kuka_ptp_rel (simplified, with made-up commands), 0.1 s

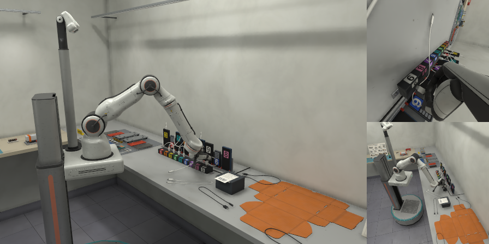R joints 13 50 102 -69 -63 -32, 744 46 854, 86 20 -46, -32 92 -21, 0, tips 25 56 155, 27 74 157, 9 64 89, -14 61 79, -31 60 72. Torso joints 577. Base. Camera -27 -1579 1538, 34 91 -24, 94 -35 -1

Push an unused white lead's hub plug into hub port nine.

PTP_REL {A1 0.16, A2 0.36, A3 -0.22, A4 0.33, A5 -0.76, A6 -0.61}
